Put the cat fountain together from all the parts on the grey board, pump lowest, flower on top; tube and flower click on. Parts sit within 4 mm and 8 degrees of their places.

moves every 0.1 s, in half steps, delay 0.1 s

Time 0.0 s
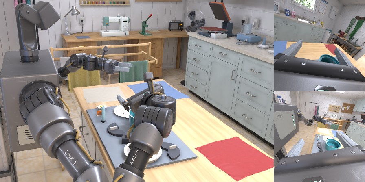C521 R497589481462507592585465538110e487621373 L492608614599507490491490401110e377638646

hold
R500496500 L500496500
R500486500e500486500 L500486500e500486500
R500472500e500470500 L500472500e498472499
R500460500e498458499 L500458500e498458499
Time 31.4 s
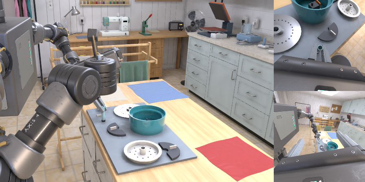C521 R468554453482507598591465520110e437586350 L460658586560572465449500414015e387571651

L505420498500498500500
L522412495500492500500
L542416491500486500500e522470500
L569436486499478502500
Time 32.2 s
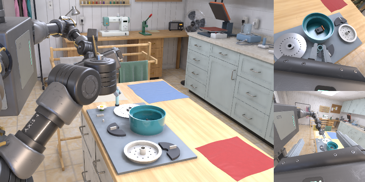C521 R468554453482507598591465519110e437586350 L481635582566572479471500404015e401562650

L604494477500466500500e637474437
L602498478500466500500
L599502479500466500500
L589512481500468500500
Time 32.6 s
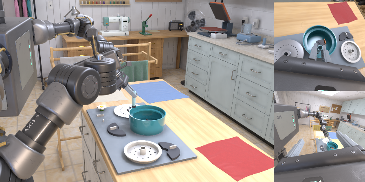C521 R468554453482507598591464520110e437587350 L503634577569572496494499400015e428558637

L571524485502474501500
L549538490502482501500
L529548496500490500500
L512546499
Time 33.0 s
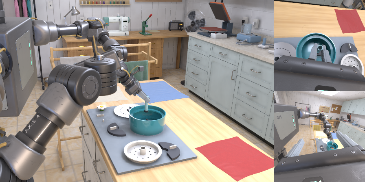C521 R468554453482507598591465519110e437587350 L516640574569572507510500401015e444559623

L502534501
L497518501e500506496
hold
hold
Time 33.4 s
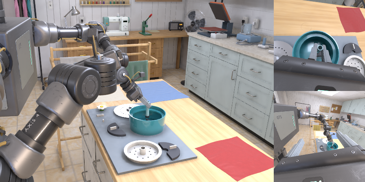C521 R468554454482507598591465520110e437586350 L517646575569572508511500401015e446564621

L500500500
L500500500
hold
hold
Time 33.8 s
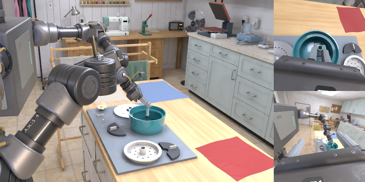C521 R468554453482507598591465520110e437586350 L517646574569572508511500401015e446564621

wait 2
L500502500
L498506499
L498510499
L498512499
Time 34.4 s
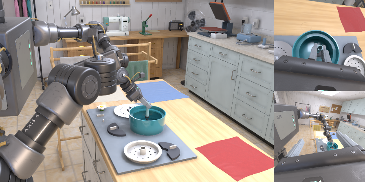C521 R468554453482507598591465520110e437586350 L517647574569572508511500401015e446564621

L497512501
L497512501
L500510500
L500510500
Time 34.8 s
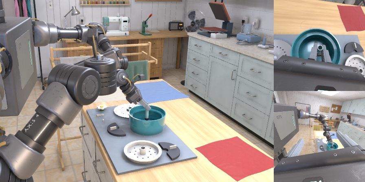C521 R468554453482507598591465520110e437586350 L517649574569572508511500401015e446566621

L500512500
L500510500
L500506500
hold
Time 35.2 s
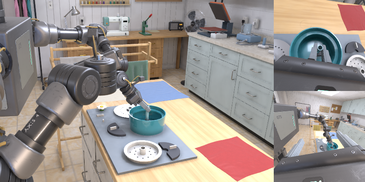C521 R468554453482507598591465520110e437586350 L517651574569572508511500401015e446567621

hold
L499502502
L499506502
L499512502
L500518500
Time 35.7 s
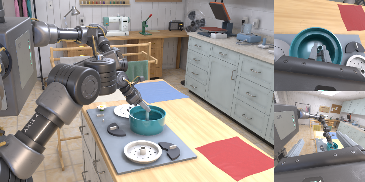C521 R468554453482507598591464520110e437586350 L517651574569572508511500401015e445568621

L500522500
hold
hold
hold
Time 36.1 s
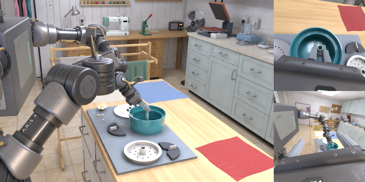C521 R467554453482507598591464520110e437586350 L517651574570571508512500401015e445568621

L499526502
L500530500
L500534500
L502536501
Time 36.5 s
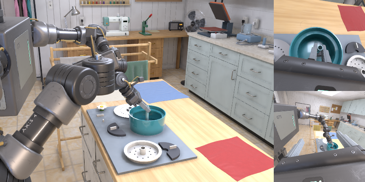C521 R467554453482507598591464520110e437586350 L517651574570571508512500401015e445569621

hold
hold
L504512502499500502500
L502516501500502504500
L502512501
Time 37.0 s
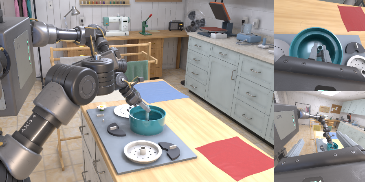C521 R467554453482507598591464519110e437586350 L517651574570570509512500401015e445569621

L500510500501500503512
L500508500
L500508500499500502500
hold
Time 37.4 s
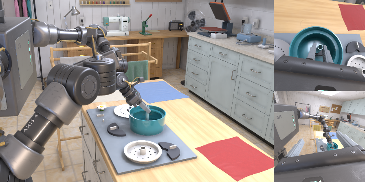C521 R468554453482507598591464519110e437586350 L517652574569572509512501401022e446569620

hold
hold
hold
hold
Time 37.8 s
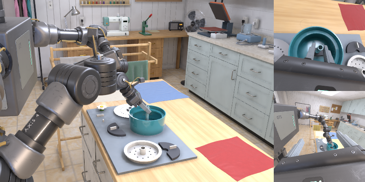C521 R468554453482507598591464520110e437586350 L517652574569572508512500401027e446569621

hold
L489490499
L475476497
L460458492500502500500
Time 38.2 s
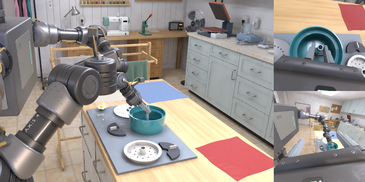C521 R468554453482507598591465520110e437586350 L517652574569572508512500401027e445568621

L450452480500504500524
L447462457501508498500
L452482433501514498500e523490475
L464506409501520498500e535508459
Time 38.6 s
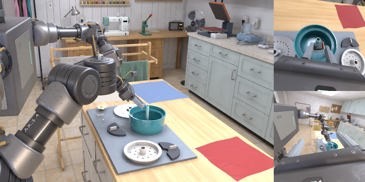C521 R468554453482507598591464520110e437586350 L507643570570572506509500400045e444564623

L475522399501522498500e538526449
L479532395500524500500e536536448
L482534394498524499500e531538448
L482536394499524497500e528544447
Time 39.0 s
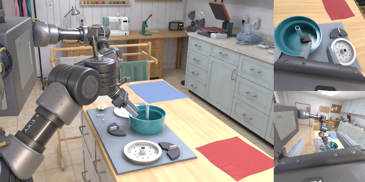C521 R468554453482507598591465520110e437586350 L501646550571571496494501400051e452568613

L485534397499524497500e523542447
L488534401499524497500e521536448
L491536407499522497500e520532450
L500536422499518497500
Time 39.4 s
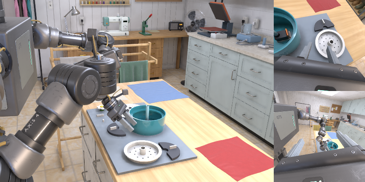C521 R468554453482507598591464520110e437586350 L498653531570570485479500402051e457576602

L509536440498512499500
L516530466498508499500
L519522484
L513510495
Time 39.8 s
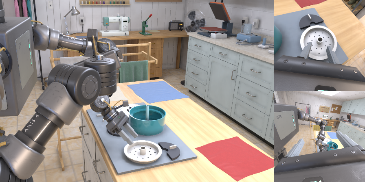C521 R468554453482507598591465520110e437586350 L499661516569569477468500405051e460582593

hold
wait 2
L499500502
hold
hold
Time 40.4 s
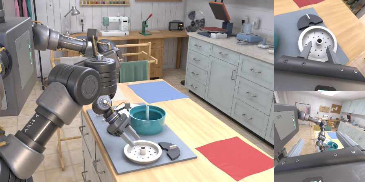C521 R468554453482507598591465520110e437586350 L501663515569569476467500406051e460582592

hold
L508508497
L519516493500498500500
L524524492
L527526491
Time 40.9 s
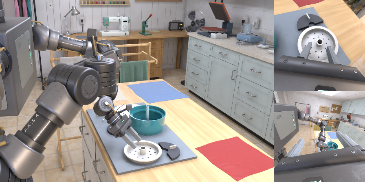C521 R468554453482507598591464520110e437586350 L503665515569569477468500405051e460583591

L526526492
L526522492500500500490
L520520494
L513516495
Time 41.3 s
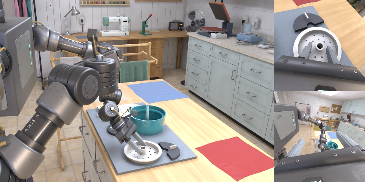C521 R468554453482507598591465520110e437586350 L509670513569569477468500405042e461586587

L508508497
hold
L500500500
L500500500500500500476
hold
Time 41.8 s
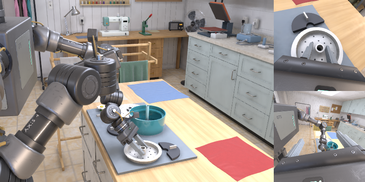C521 R468554453482507598591464520110e437586350 L510672512569569477468500405041e461587586

hold
hold
hold
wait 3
L497484501
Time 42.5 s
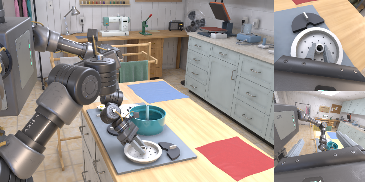C521 R468554453482507598591465520110e437586350 L510672512569569477468500405026e461587586

L497466501
L501438503e507462512
L502420505e509448518
L504406520500496500500
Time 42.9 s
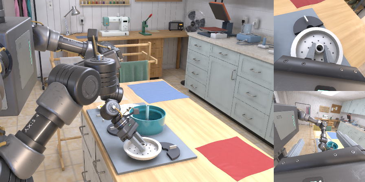C521 R468554453482507598591465520110e437586350 L510665512569569477468500405026e461583587

L503408539500492500500
L508420566500486500500
L510438587500482500500
L511456598500480500500
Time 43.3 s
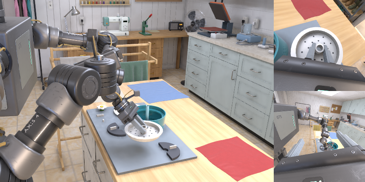C521 R468554453482507598591465520110e437586350 L511647520570569480473500404026e461572595

L512466605500478500500e473464556
L513472608502478501500
L512474605502478501500
L512474605500478500500
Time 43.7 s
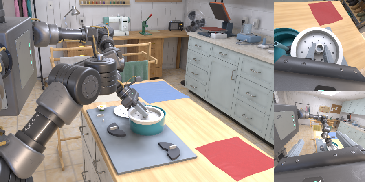C521 R468554453482507598591465520110e437586350 L513639541572569491487500401026e456565607

L510474604500478500500
L509478602500478500500
L508486595500480500500e467482542
L508500577501484498500
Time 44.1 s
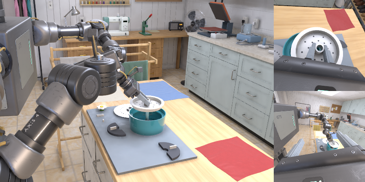C521 R468554453482507598591465520110e437586350 L515634562572569502503500400026e448561618

L505514554501490498500
L504522529500494500500
L501524512
L499516502
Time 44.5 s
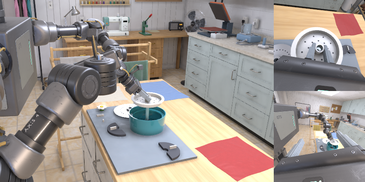C521 R468554453482507598591464520110e437586350 L517636574572569508511500401026e444561624

L498506499
hold
hold
hold
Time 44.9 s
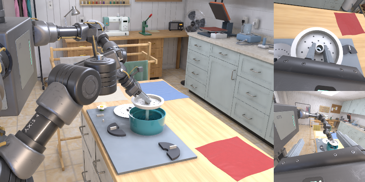C521 R468554453482507598591465520110e437586350 L517639574572569508511500401026e443563624

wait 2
L500502500
L501504498
L501508498501500498500
L501510498
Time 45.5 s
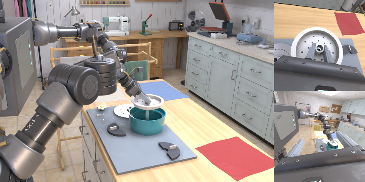C521 R468554453482507598591465520110e437586350 L517639574572569508511500401026e444563624

L500510500
L500510500
L500508500
L498508499
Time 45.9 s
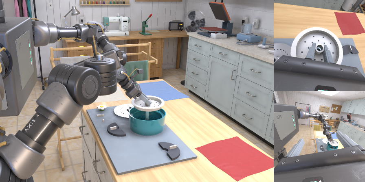C521 R468554453482507598591465520110e437586350 L517641574572568508511500401026e444565623

hold
L500502500
hold
L500500500
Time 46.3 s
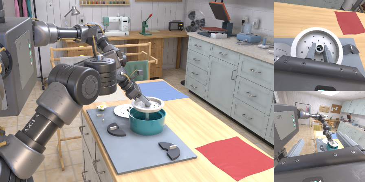C521 R468554453482507598591465520110e437586350 L517642574572568508511500401026e443566623

hold
L500502500
L500514500
L498528499
L497542501
L499548502
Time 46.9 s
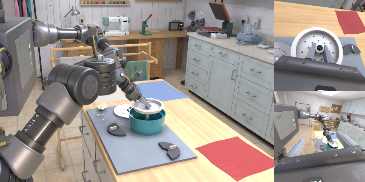C521 R468554453482507598591464520110e437586350 L517644574572568508511500401026e443568623

L499552502e502526492
L500548500
L498538499
L498524499
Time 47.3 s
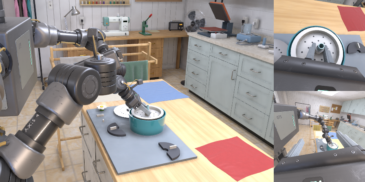C521 R468554453482507598591465520110e437586350 L517656574572568508511500401026e444573622

L500514500
L500508500
hold
hold
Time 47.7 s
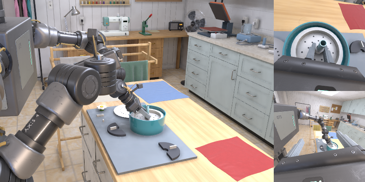C521 R468554453482507598591464520110e437586350 L517660574572568508511500401026e444576621

L500502500500500500512
hold
hold
hold
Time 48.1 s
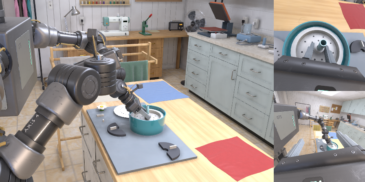C521 R468554453482507598591464520110e437586350 L517660574572569508511500401038e444576621

hold
hold
L498482499
L500462500
L500434500
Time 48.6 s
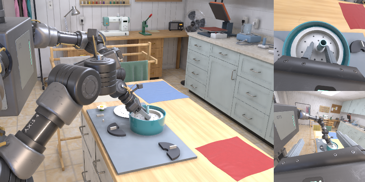C521 R468554453482507598591465520110e437586350 L517659574572569508511500401038e444575621

L501416498
L503402493e509438500
L506408483500498504503e524436483
L515432465498494508500e544446459
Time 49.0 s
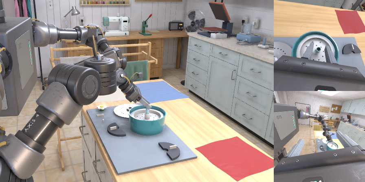C521 R468554453482507598591465520110e437586350 L517643574572568508511500401038e444566623

L521464446498492513500
L531502426499490517500
L534528414498488519500
L535546408498488519500
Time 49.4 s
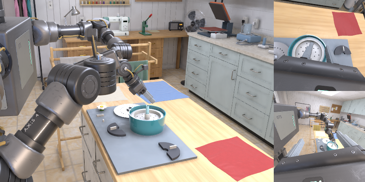C521 R468554453482507598591464520110e437586350 L520634566568573510515500401041e454559611

L534550410498488519500
L533552412496490518500
L534550410496490518500
L534550410496488518500
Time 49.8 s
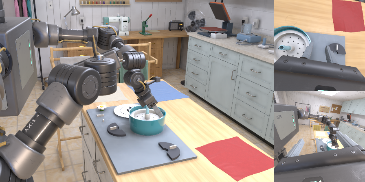C521 R468554453482507598591465520110e437586350 L529645545555583514524500403041e465565587

L533550412494488517500
L530546419493490514500
L526538432497492512500
L519526451498494508500
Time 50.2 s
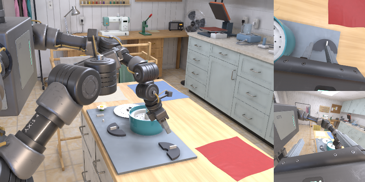C521 R468554453482507598591465520110e437586350 L535655527543589514532500405041e469572561

L512516470497496505500
L506506487
L504502497
hold
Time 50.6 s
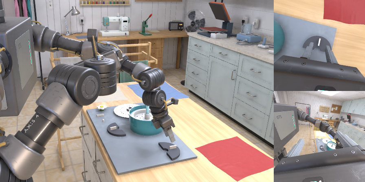C521 R468554453482507598591464520110e437586350 L538659519538592514535500406041e467575546

hold
hold
L504510502
L511522505
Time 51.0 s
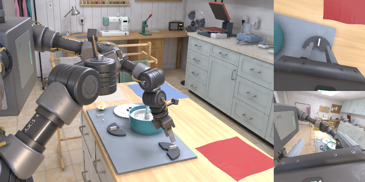C521 R468554453482507598591465520110e437586350 L538659519538591514535500406041e467575545

L514532507
L516532508500502500500
L513528506
L507526503500500500500
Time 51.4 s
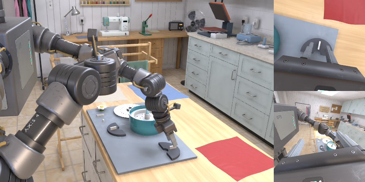C521 R468554453482507598591465520110e437586350 L541666521537592514534500406041e465579540

L505522503500500500479
L512514499499500497500
Re500500500 L513512500e486516478
L507512503500500500500e490508489
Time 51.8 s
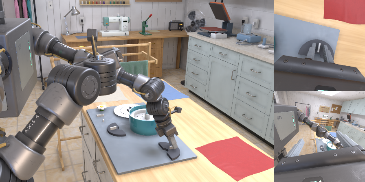C521 R468554453482507598591465520110e437587350 L543669521539591513534499406020e462584530

L498512508e493502492
Le496510498
L497504505502498501480
hold
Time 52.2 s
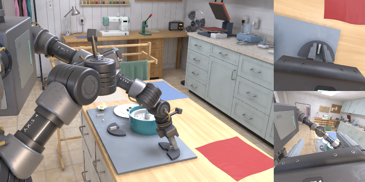C521 R468554453482507598591465520110e437586350 L543671521538592513534500406020e461585529

hold
hold
hold
hold
L501496503
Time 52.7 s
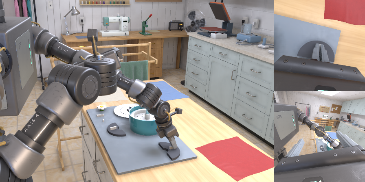C521 R468554453482507598591465520110e437586350 L543671521538591514534500406005e460586528

L501482503
L500466500e518464522
L500454500e521462530
L496454503e523464540
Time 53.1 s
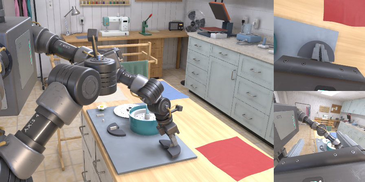C521 R468554453482507598591465520110e437586350 L544666521538591514535500406005e462581531

L499450506e524458547
L498450504499502502500
L495442515
L487424536
